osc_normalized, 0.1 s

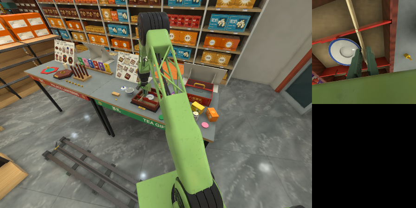R 893 30 31, 0 0 -100, 69 72 0, 14. Base. Head -16 43. Camera 19 172 746, 70 -20 -69, -28 -96 0

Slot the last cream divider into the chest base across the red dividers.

[0.000, 0.000, 0.000, 0.000, 0.000, 0.000, 0.73, 0.000, 0.000, 0.000, 0.000, 0.000]
